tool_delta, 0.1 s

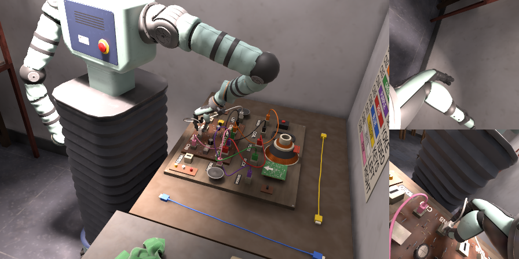R 53 739 1085, -3 99 -11, -93 2 37, 5, tips 13 26 104, 13 49 105, 6 37 54. L -485 833 1324, 52 -35 78, 35 -74 -57, 81, tips 13 10 103, 18 -89 104, 3 -90 105. Base. Camera 1613, 2 56 82, 100 -4 0

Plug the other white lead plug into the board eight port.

R500501500497498500495t500506498i501493498m500500500 L500500500500500500500t500500500i500500500m500500500 B500500500
